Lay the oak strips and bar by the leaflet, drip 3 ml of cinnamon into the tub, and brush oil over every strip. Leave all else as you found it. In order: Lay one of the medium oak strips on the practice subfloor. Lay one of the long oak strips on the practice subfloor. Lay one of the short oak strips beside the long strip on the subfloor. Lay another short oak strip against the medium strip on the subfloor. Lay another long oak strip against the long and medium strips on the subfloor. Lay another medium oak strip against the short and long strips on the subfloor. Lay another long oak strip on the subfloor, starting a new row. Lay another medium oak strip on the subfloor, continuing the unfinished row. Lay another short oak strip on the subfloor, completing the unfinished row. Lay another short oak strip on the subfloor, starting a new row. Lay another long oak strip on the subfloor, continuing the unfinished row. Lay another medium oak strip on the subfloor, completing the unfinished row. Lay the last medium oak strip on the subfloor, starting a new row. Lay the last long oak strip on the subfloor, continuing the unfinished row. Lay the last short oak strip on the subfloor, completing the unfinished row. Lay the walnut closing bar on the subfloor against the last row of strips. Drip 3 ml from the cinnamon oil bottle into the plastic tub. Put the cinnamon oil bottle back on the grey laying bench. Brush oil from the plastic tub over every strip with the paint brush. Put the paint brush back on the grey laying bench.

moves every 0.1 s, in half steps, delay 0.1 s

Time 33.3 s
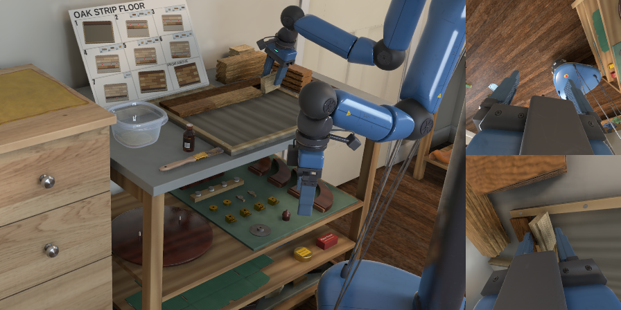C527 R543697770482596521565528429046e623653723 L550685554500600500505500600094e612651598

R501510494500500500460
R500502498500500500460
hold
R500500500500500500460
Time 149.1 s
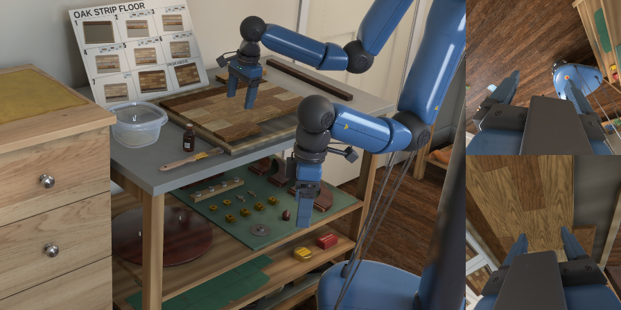C527 R516695715491599509567512427069e599654715 L550692554500600500505500600094e612659598

R502500606498500498500
R502500608498500498500
R502500608498500498500
R502502606498500498500
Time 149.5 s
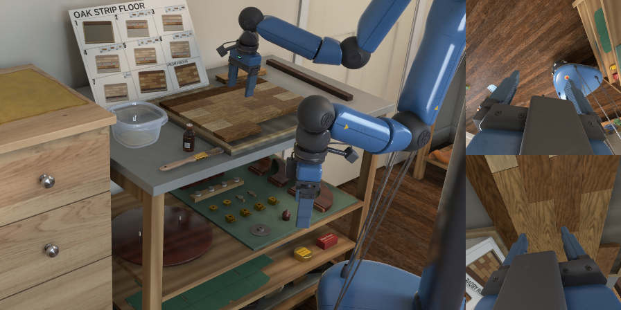C527 R516695739493600507567510427069e598654722 L550692554500600500505500600094e612659598

R502502606498500498500
R502500606498500498500
R502500606499500496500
R502502606496500497500
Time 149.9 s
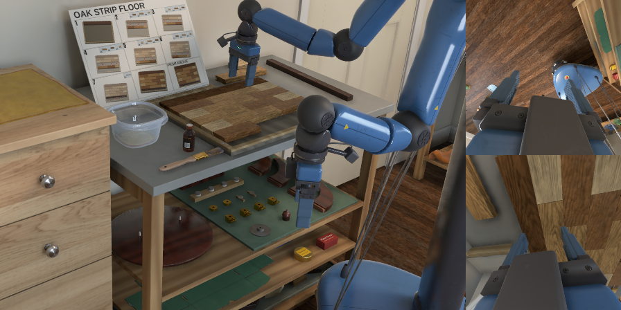C527 R516696763496600505568506427069e594651732 L550692554500600500505500600094e612659598

R502502606496500497500
R504502608
R502500608498500498500
R502500606498500498500
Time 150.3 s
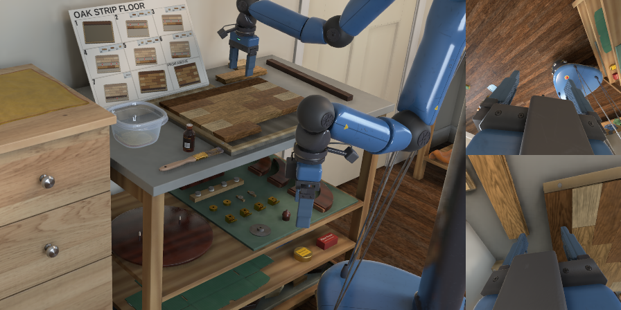C527 R517697787498600502568503427069e588644744 L550692554500600500505500600094e612659598

R503502602498500498500
R502506581
R501506557500500498500
R501504531
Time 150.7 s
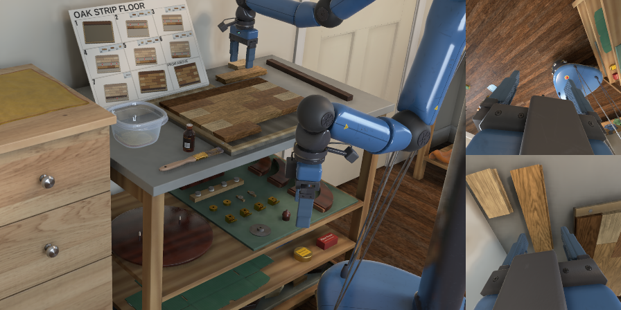C527 R517698807500600500568500427069e581633757 L550692554500600500505500600094e612659598

R498500510
R500498502
hold
hold
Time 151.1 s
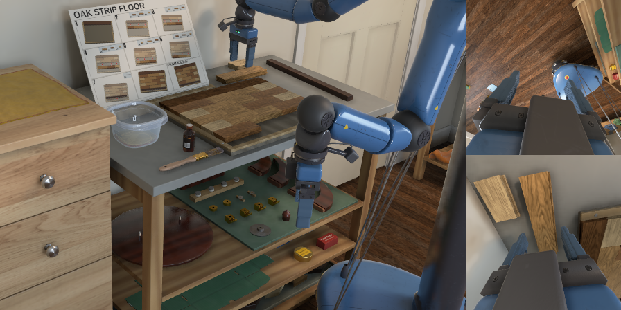C527 R517698809500600501568500427069e579630760 L550692554500600500505500600094e612659598

hold
R498524500500502500500
R496546499500504500496
R498548500
R498536500
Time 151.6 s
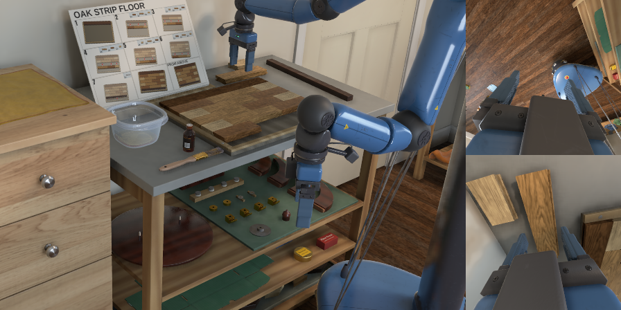C527 R517703809501600500567500426069e578628761 L550692554500600500505500600094e612659598

R500520500
hold
hold
R502498500500500500460
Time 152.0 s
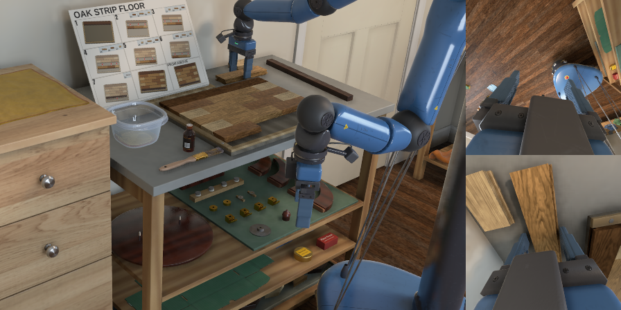C527 R517708809500600501567500426065e577625762 L550692554500600500505500600094e612659598

R500500500500500500460
R500500500500500500460
R500500500500500500490
R500500500500500500490
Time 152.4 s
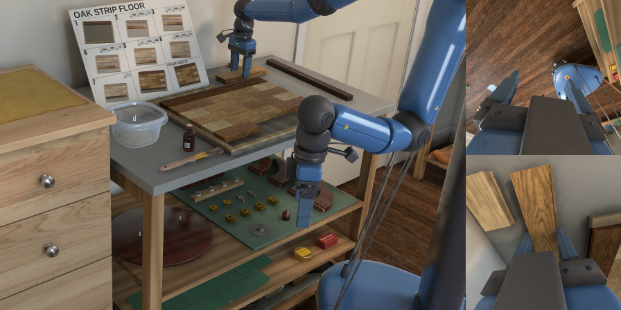C527 R517708809500600501567500425050e577625762 L550692554500600500505500600094e612659598

R500500500500500500490
hold
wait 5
R501470492
R505442479
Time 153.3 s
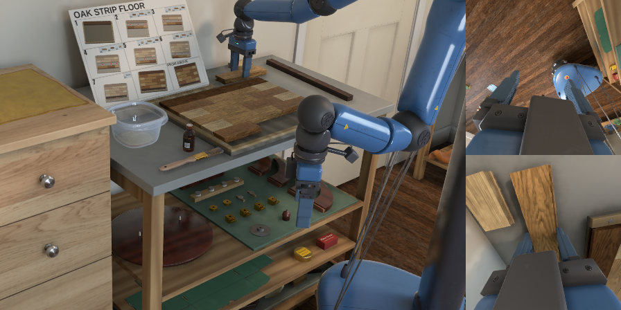C527 R517707809500600501567500425050e577626762 L550692554500600500505500600094e612659598

R516452448
R527474415
R534488398
R534492394
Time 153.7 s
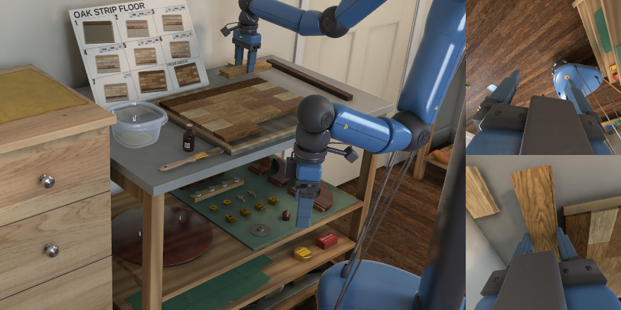C527 R521699796500600501567501426050e585639752 L550692554500600500505500600094e612659598

R535494392
R533496392
R533496392498498500500
R535494392
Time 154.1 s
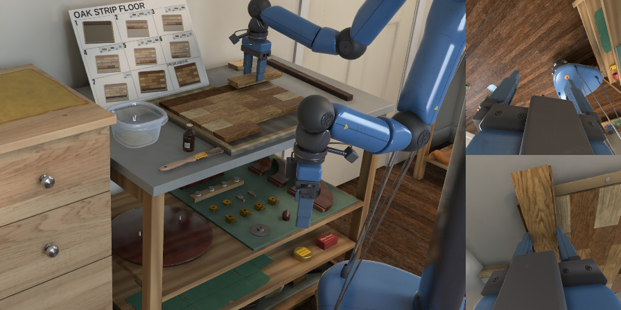C527 R528698772500600501567501426050e597651737 L550692554500600500505500600094e612659598

R535496390
R533496390
R533496392
R533498392
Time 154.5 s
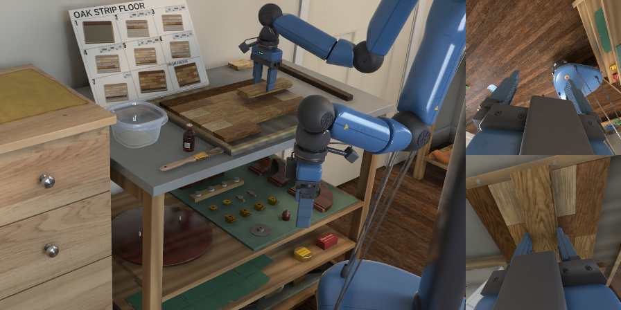C527 R536696748500600501567501426050e609657726 L550692554500600500505500600094e612659598

R535498392
R535498392
R533498390
R533498392
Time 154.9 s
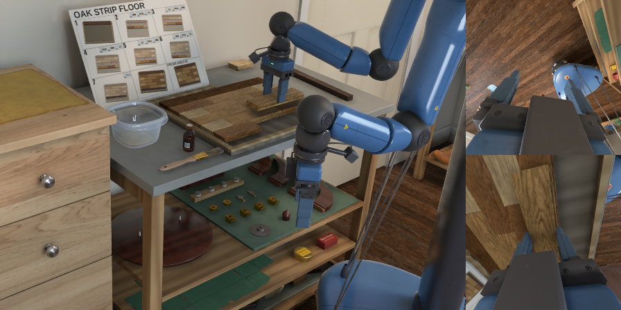C527 R543696725500600501567501426050e619660719 L550692554500600500505500600094e612659598

R527506415
R519516444
R509514469
R504508486
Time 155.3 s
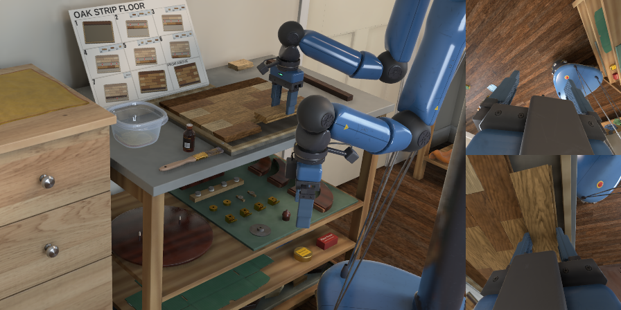C527 R549698708500600501567501426050e625661717 L550692554500600500505500600094e612659598

R501502496
R500500498
hold
hold
R500510498
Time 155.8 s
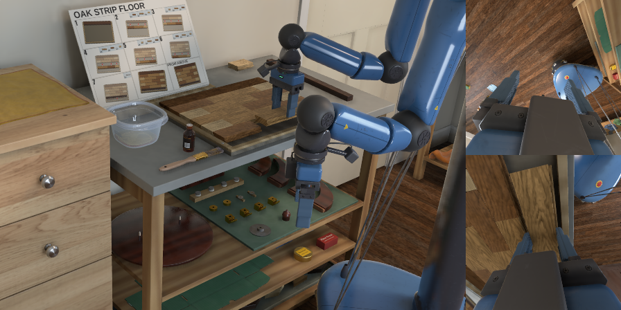C527 R549699707500600500567500426050e626661717 L550692554500600500505500600094e612659598

R500520498
R498524498
R496520497
R495512495
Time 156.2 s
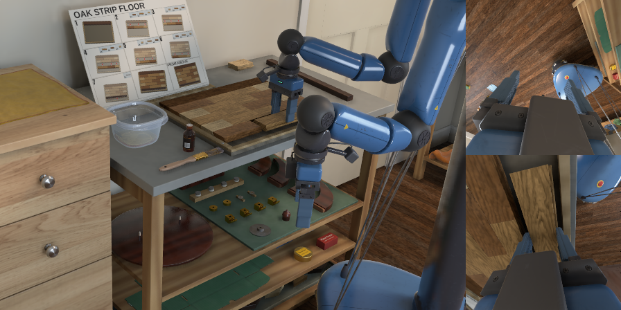C527 R549704707500600500567500426050e626661717 L550692554500600500505500600094e612659598

R495506495500500500510
R496502497500500500507
R498500498
hold
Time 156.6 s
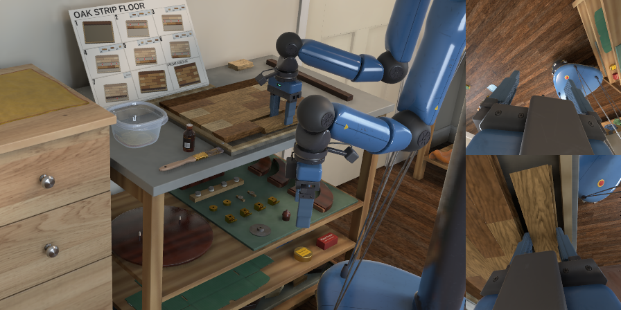C527 R548705706500600500567500426054e626661717 L550692554500600500505500600094e612659598

R500498500504500501500
R497494504513500510500
R497490508519500519500
R492492513516500517500
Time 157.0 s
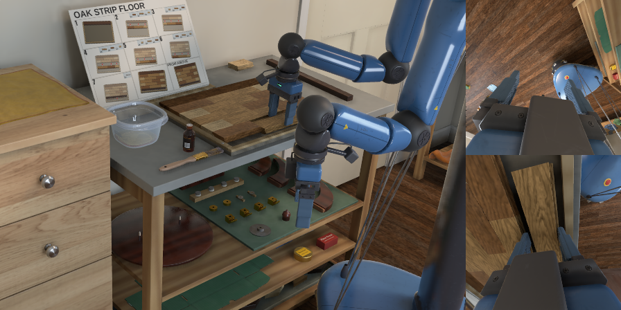C527 R547704706495600507567508426057e627661717 L550692554500600500505500600094e612659598

R485496518511500510500
R483498518
R486500514
R493500507
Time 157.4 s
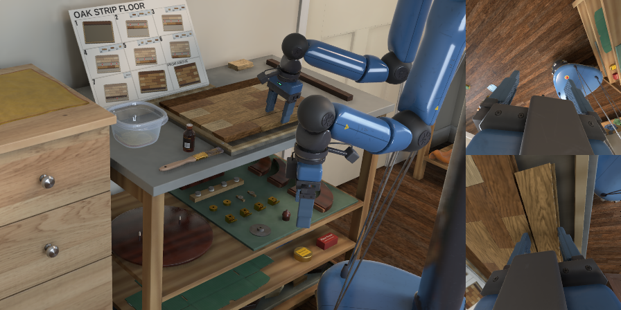C527 R544703710488598513566518427057e628661717 L550692554500600500505500600094e612659598

hold
hold
R502500498
R507498493
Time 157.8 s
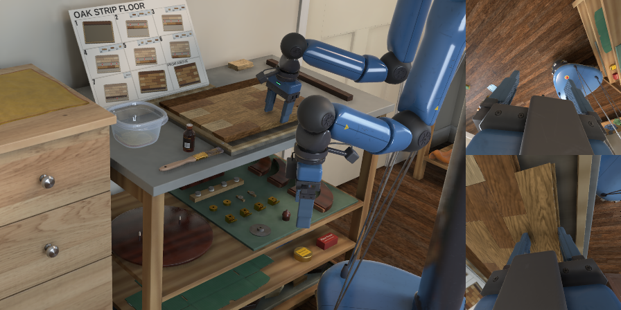C527 R544703710489598513566517427058e628661717 L550692554500600500505500600094e612659598

R509492491
R507484495500500500509
R500468516
R491456543498500500500
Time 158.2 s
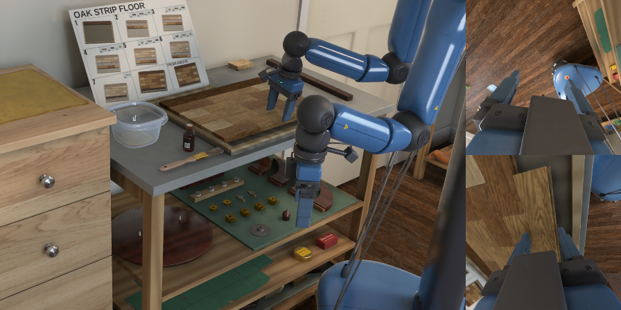C527 R545701709489598513566518427057e629661717 L550692554500600500505500600094e612659598

R485454571
R480456592498498498500
R478456602
R478456602500500502500
